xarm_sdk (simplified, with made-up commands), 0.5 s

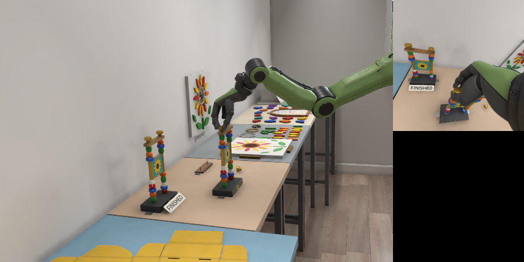R 608 -567 246, 29 3 -96, 8 -100 0, 14, tips 19 32 124, 25 59 125, 5 61 125, -10 43 56. Base. Camera 1554 459 554, -62 -76 -22, -77 64 -6
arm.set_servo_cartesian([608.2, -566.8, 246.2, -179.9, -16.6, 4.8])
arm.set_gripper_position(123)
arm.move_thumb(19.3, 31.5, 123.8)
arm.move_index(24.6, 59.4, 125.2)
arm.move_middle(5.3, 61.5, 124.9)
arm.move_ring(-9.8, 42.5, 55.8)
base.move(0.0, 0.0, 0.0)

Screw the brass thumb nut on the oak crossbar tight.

arm.set_servo_cartesian([607.4, -567.0, 247.0, -179.7, -16.8, 4.5])
arm.set_gripper_position(0)
arm.move_thumb(20.9, 42.8, 119.8)
arm.move_index(23.0, 56.9, 123.0)
arm.move_middle(5.7, 57.9, 122.6)
arm.move_ring(-9.8, 42.0, 59.3)
